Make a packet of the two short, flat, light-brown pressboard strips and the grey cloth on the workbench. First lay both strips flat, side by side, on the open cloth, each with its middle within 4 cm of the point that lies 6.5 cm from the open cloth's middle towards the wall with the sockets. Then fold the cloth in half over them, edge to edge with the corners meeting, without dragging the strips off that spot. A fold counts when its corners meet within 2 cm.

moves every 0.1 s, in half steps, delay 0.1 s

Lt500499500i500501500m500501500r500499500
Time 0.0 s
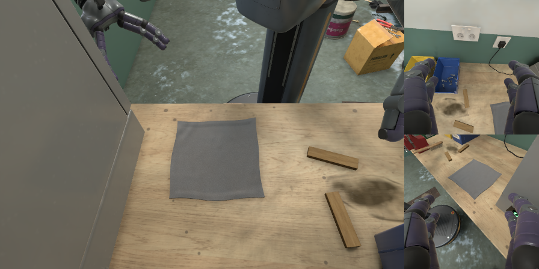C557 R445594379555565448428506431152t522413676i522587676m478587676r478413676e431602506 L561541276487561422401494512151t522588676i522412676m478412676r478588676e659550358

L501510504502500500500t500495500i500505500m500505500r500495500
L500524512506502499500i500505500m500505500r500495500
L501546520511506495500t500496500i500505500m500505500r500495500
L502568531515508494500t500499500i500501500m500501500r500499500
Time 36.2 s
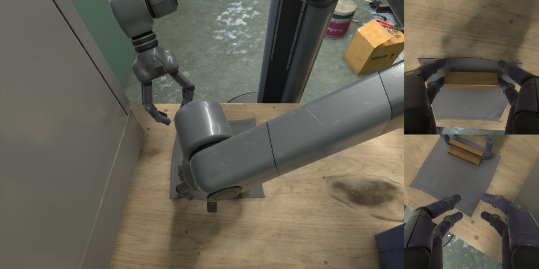C557 R467618350521588456410500456042t522469676i522530676m478530676r478470676e450574486 L492633300500600501400500500107t522563676i522437676m478433676r478567676e592536316

L500488502474500501500r500481500
L501490504468500500500m500519501
L501492504466500500500m500520501r500480501
L500492504464500499500m500520500r500480500e490492497
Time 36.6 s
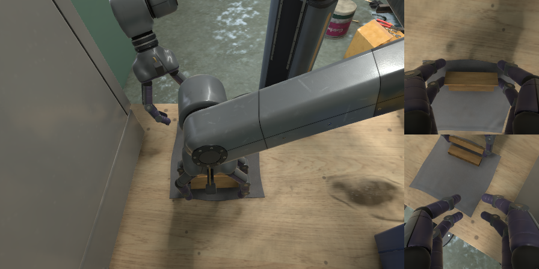C557 R467618350521588456410500456042t522469676i522530676m478530676r478470676e450574486 L492631300500598481400500500107t522563676i522437676m478433676r478567675e593533315

L499492506464500499500m500521500r500479500e486494496
L499494506464500499500m500522500
L499496506464500497500r500478500
L499496508464500497500m500523500r500477500
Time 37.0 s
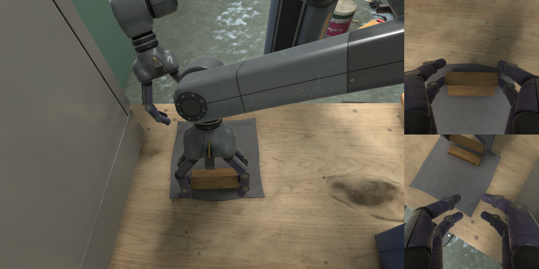C557 R467618350521588456410500456042t522469676i522530676m478530676r478470676e450574486 L492629299500590456400499500107t522563676i522437676m478433676r478567675e592533315

L499496510464500499500
L501498510466500500500m500524500r500476500
L501500510468500498500
L501500508474500499500m500525500r500475500
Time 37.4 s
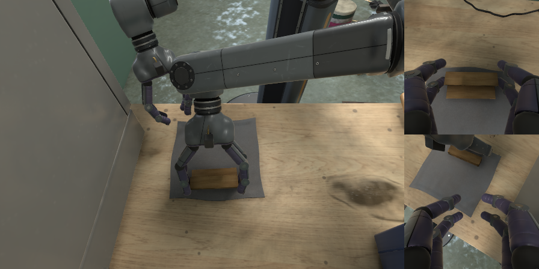C557 R467618350521588456410500456042t522469676i522530676m478530676r478470676e450574486 L492628300500575434400499500107t522563676i522437676m478433676r478567675e587535315

L499500506482500500500m500526500r500474500
hold
Lm500527499r500473500
hold
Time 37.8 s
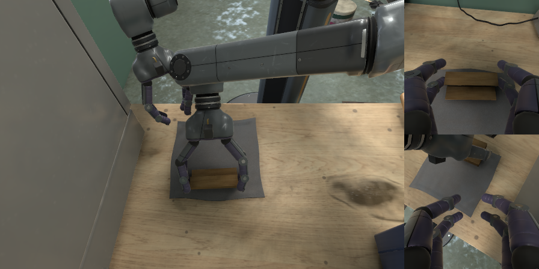C557 R467618350521588456410500456042t522469676i522530676m478530676r478470676e450574486 L492627301500568427400500500107t522563676i522437676m478433676r478567675e583538316

Lm500528499r500472500
L500500500r500471500
L500506498502500500500m500529499
L501510494506500501500r500470500
L501514494506500499500m500530499
L500514496504500499500r500469500
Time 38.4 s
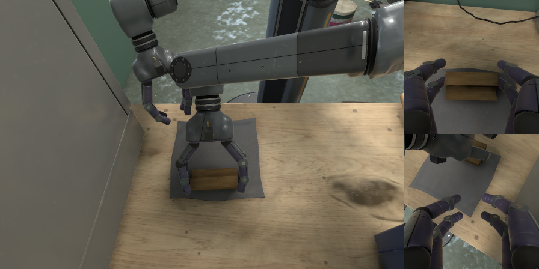C557 R467618350521588456410500456042t522469676i522530676m478530676r478470676e450574486 L492629300500569428400500500107t522563676i522437676m478434675r478567675e583538316

L500516500m500531499r500468500
L500514500
Lm500532499r500467500
Lr500467499
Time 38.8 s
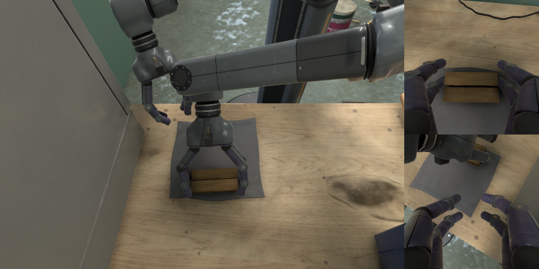C557 R467618350521588456410500456042t522469676i522530676m478530676r478470676e450574486 L492632300500571429400500500107t522563676i522437676m478434675r478567675e583539316

Lm500533499r500466499
hold
Lt500506500i500495500m500529501r500470501
Lt500513500i500486500m500519504r500479504
Lt500512500m500517505r500482505
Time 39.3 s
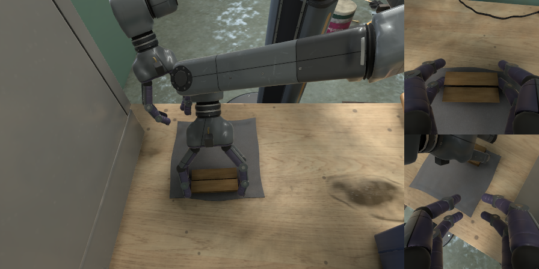C557 R467618350521588456410500456042t522469676i522530676m478530676r478470676e450574486 L492632300500571429400500500114t522567676i522433676m478433676r478567676e583539316

Lt500508500m500515504r500484504
Lm500514503r500486503
Lm500512502r500489502
Lm500510502r500491502
